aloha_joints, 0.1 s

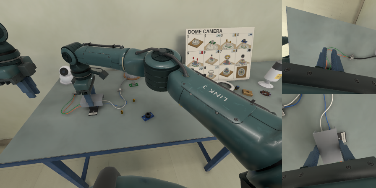R joints 96 -15 -99 40 101 -87 151, 537 101 50, 2 0 -100, -99 12 -2, 52. L joints 118 43 -117 79 111 -88 114, 530 291 129, -1 1 -100, 99 -11 -1, 14. Torso joints 263. Base. Head -14 40. Camera 112 -21 400, 74 -19 -64, -24 -97 0
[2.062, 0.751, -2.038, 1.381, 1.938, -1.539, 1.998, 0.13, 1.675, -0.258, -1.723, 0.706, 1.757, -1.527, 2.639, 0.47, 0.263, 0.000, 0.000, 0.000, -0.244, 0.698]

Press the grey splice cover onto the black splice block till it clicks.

[2.062, 0.750, -2.038, 1.381, 1.938, -1.539, 1.998, 0.13, 1.659, -0.265, -1.716, 0.678, 1.764, -1.533, 2.618, 0.38, 0.263, 0.000, 0.000, 0.000, -0.241, 0.696]
